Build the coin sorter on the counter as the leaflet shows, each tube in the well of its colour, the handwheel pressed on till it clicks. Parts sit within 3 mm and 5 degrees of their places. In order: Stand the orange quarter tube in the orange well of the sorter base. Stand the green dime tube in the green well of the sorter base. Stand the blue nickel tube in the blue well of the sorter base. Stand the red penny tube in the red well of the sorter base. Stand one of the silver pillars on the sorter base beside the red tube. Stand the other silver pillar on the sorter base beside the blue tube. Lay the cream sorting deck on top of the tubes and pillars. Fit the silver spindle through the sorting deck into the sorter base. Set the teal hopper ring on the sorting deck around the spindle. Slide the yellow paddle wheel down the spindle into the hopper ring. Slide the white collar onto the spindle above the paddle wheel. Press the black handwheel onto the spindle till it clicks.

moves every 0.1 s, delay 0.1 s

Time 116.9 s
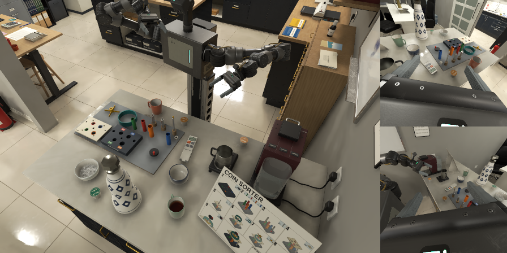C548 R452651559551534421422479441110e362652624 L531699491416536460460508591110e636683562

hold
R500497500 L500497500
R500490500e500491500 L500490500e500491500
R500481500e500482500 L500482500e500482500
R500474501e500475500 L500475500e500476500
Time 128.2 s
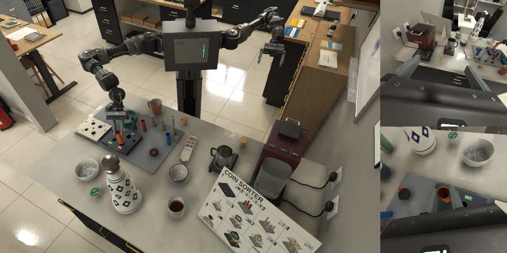C548 R400742448502571430400500498028e353683539 L611684532465536414409508540110e639668655

R500502501
R500505501
R499506502499500501500
R499506501
R500506501
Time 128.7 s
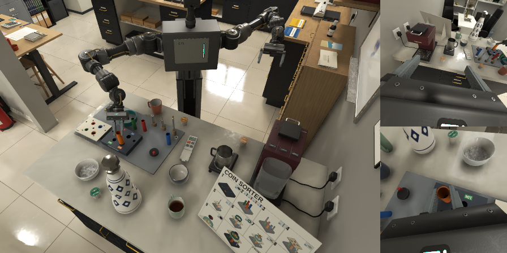C548 R400743449501571429400500498028e353684540 L611684532465536414409508540110e639668655

R500506500e500498499
R500505500e501499500
R500505500
R500505500
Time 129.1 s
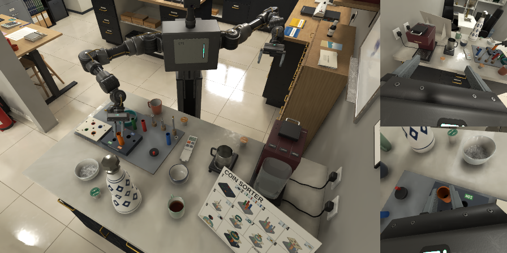C548 R400745449501570429400499498028e353684540 L611684532465536414409508540110e639668655

R500506500
R500506500
R500506500
R500505500
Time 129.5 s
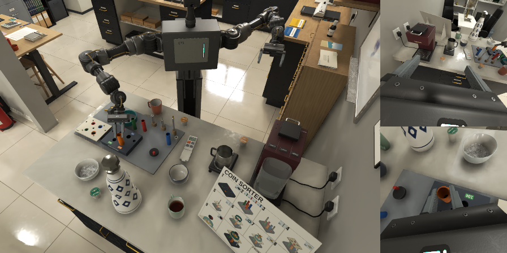C548 R400748449501570429400499498028e353685540 L610684532465536414409508540110e639668655

R500503500
hold
hold
R500500501500500500515
hold
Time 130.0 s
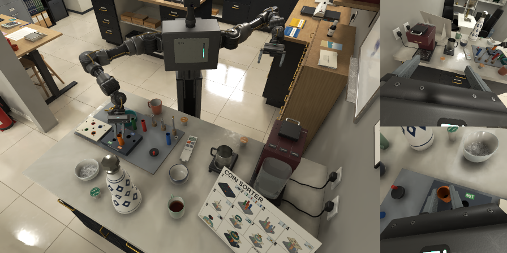C548 R400749449501570429400499498028e353686540 L611684532465536414409508540110e639667655

hold
R500500500
hold
hold
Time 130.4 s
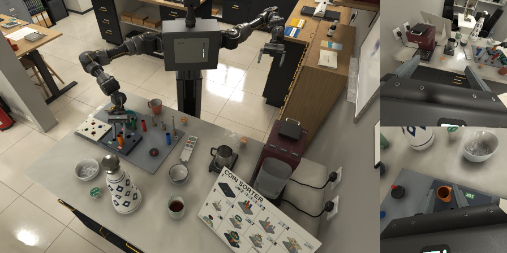C548 R400749449501570429400499498043e353686540 L611684532465536414409508540110e639667655

hold
R500492500500500500494
R500485500
R500479501
R502479505500498500500
R506479516500493500500
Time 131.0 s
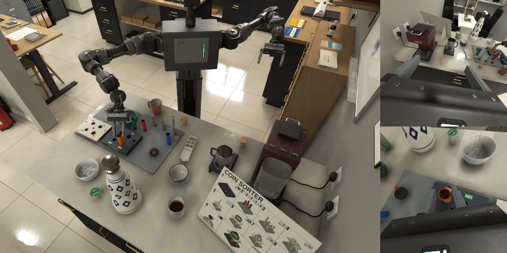C548 R400745449501570429400499498037e353684540 L611684532465536414409508540110e639667655

R511482531500487500500
R516487544501482500500
R519491552501478499500
R521498555501477499500
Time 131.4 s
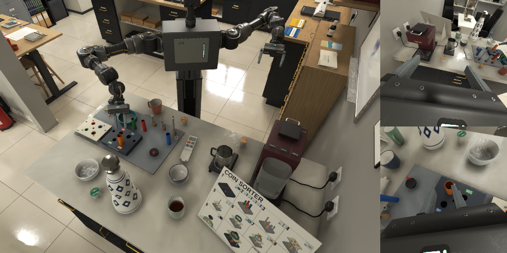C548 R404737460512570430402499482037e348681548 L611684531465536414409508540110e639668655

R520504553500477499500
R517512544500481500500
R512518533500486500500
R507518518501492499500
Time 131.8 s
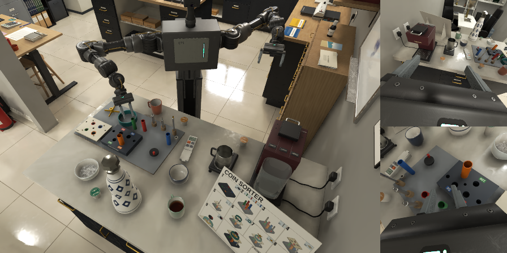C548 R411738480532571437411499455037e343682564 L611684532465536414409508540110e639668655

R503514507
R500508501
hold
hold
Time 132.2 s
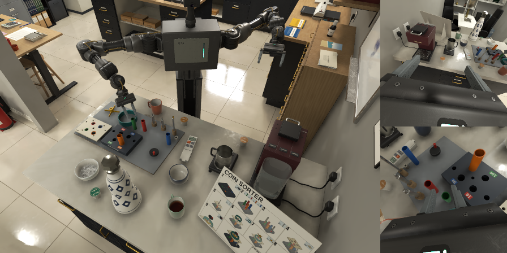C548 R413744484536571440414500449037e342683567 L611684532465536414409508540110e639667655

hold
R500505500
R500511499
R500517500
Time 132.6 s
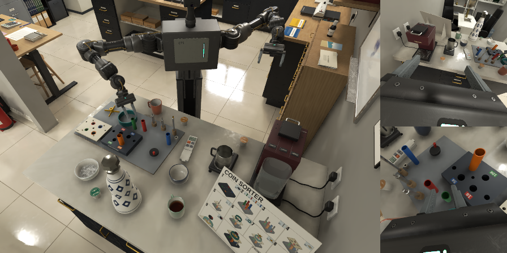C548 R413744485536571440414500449037e342683567 L611684532465536414409508540110e639667655

R500519500
R499516500
R500511500
hold
